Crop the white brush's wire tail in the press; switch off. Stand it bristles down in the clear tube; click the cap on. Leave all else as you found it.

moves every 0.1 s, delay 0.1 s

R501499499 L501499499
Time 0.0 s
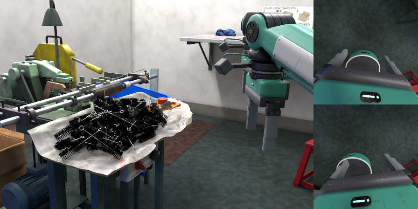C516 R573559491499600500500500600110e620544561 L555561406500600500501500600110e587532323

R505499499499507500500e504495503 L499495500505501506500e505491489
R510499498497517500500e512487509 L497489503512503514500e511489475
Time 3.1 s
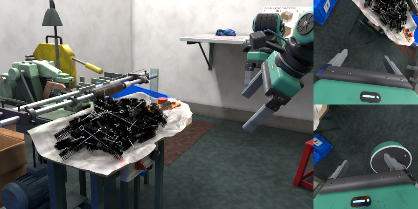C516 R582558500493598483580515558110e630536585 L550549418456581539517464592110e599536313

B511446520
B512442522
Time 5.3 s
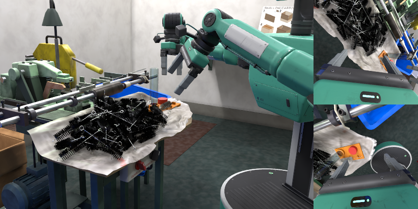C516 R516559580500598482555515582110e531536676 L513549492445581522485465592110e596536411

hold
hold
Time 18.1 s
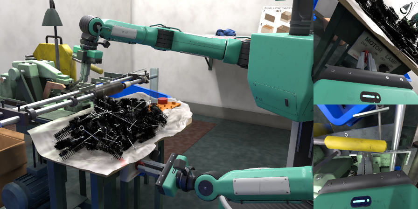C516 R428562560482598502588517456001e506524620 L490607465412500548542450576009e621580408

R502489501512500493500 L503498500
R502488502512500493500 L512498494
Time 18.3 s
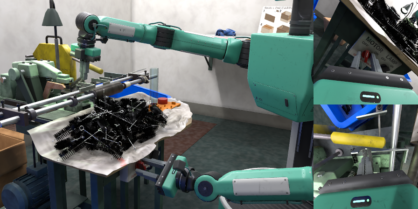C516 R428559560487599511589516457001e506522613 L490607465412500548541449575030e621579408

R503487503512500494500 L522499488
R505484505509500496500 L527499486
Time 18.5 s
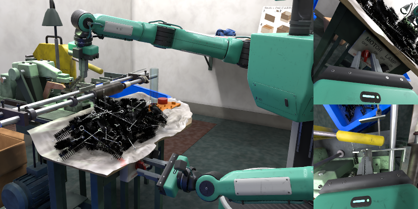C516 R428557560493598519590515459001e507520604 L492607464412500548541449575030e623579407

R506482508506500497500 L528499487
R507476512502500499500 L527499487
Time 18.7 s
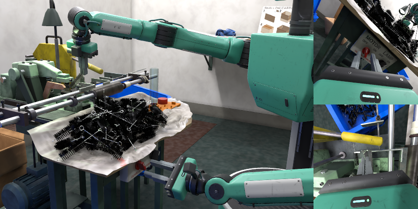C516 R429554561496596526590515460001e508518597 L497607460412500548541449575030e628577404

R509470511499499501500 L524499487
R513463510500498502500 L516499492
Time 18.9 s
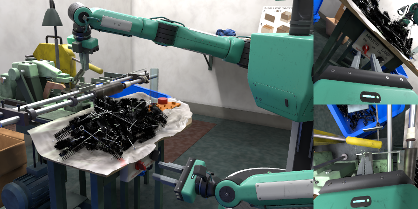C516 R430549563497596528591514460001e508516597 L503607457412500548541449575030e634575402

R516462506502496502500
R519470502507488503500e507475515
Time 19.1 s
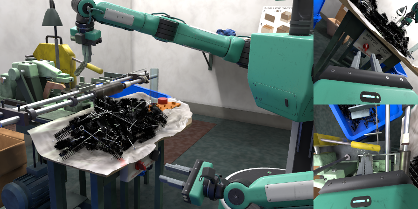C516 R433541565495596528591516461001e509512602 L507607455412500548541449575030e637573401

R522479500512480505500e510468520
R525484498515477506500e515464520
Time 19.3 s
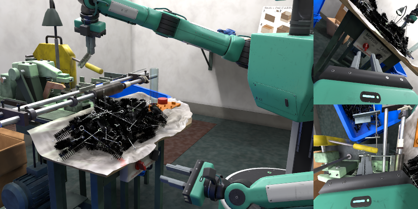C516 R436534565491594532593520470001e510506606 L507607455412500548542449575030e637574401

R527486497515477506500e517463516
R528488496514477505500e516470515
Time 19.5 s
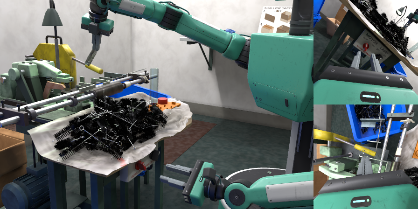C516 R442531565480589540596527489001e514498612 L507607455412500548542449575030e637573401

R528488496514477505500
R528488494514477506500
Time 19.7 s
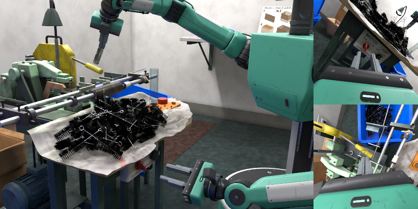C516 R448528564468583545595531510001e518490616 L507607455412500548542449575030e637573401

R529487491514476506500
R530487491514477505500
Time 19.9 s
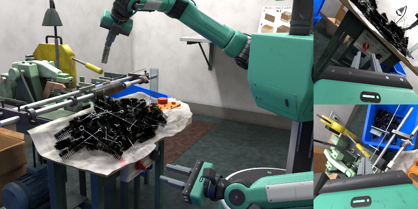C516 R454526562456576548589533530001e520486619 L507607455412500548542449575030e637573401

R530488491515478505500
R530489490515477506500
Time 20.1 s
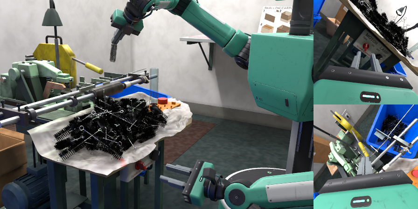C516 R460523560444569547581533549001e523483622 L507607455412500548542449575030e637573401

R531490489514477506500
R533492488514477506500
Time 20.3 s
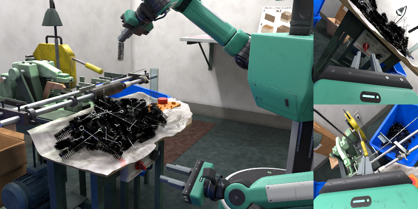C516 R467521558433560544569529566001e526480624 L507607455412500548542449575030e637573401

R534494488514477506500
R534496488514477506500e513487506
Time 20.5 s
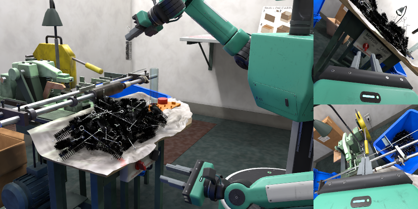C516 R474519555423552537555524580001e529477626 L507607455412500548542449575030e637573401

R534497488514477506500
R532500488513479505500
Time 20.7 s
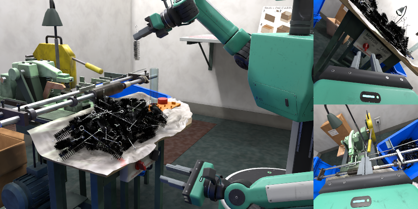C516 R481519552415545528539517590001e532474627 L507607455412500548542449575030e637573401

R529504490511483504500
R524510493508486503500
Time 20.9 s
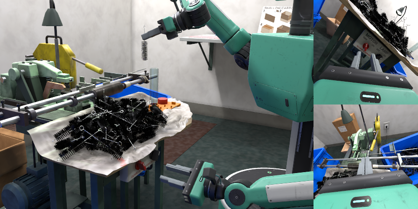C516 R488519549410539518523509597001e534471628 L507607455412500548542449575030e637573401

R520512495506490502500
R511508498504495501500
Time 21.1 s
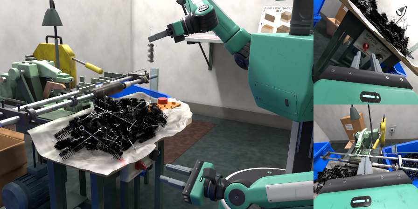C516 R494521547407535510512503599001e535471629 L507607455412500548542449575030e637573401

hold
R501500501
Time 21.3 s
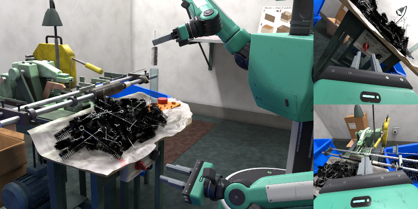C516 R497523546406534507508499600001e535470628 L507607455412500548542449575030e637573401

hold
R501499501499500500500
R500500502
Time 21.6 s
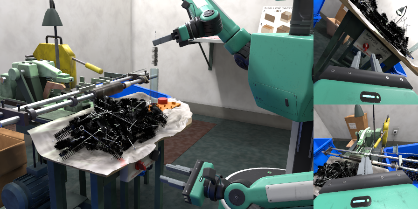C516 R497523546406534507508499600001e535470628 L507607455412500548542449575030e637573401

R500503504499500499500
R500508503
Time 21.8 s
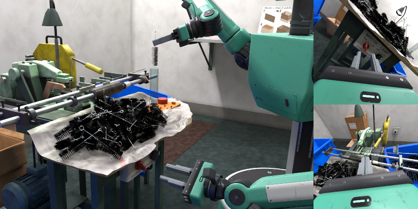C516 R497523547406534507507500600001e535471628 L507607455412500548542449575030e637573401

R501514502
R501521501
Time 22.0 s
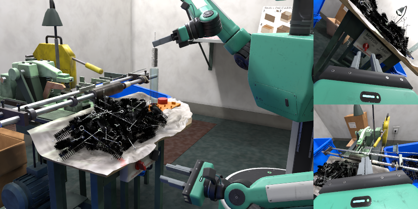C516 R497525547407535507507500600001e534471628 L507607455412500548542449575030e637573401

R501527501
R501529501
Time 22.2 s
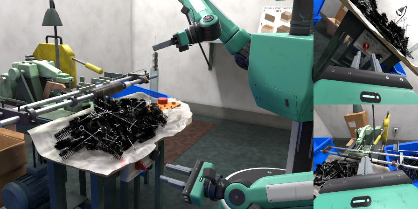C516 R497529547407535507507500600001e532473627 L507607455412500548542449575030e637573401

R501528501e490509486
R501521501
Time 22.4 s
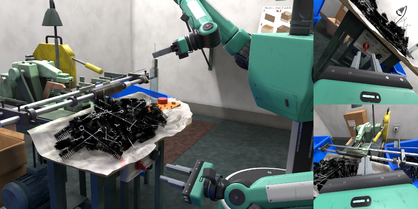C516 R497536547407535507507500600001e530475624 L507607455412500548541449575030e637573401

R501511501499500500515
R501505501500500500506
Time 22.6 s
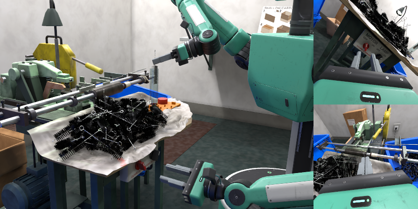C516 R497541547406535507507500600001e528477622 L507607455412500548541449575030e637574401

hold
hold
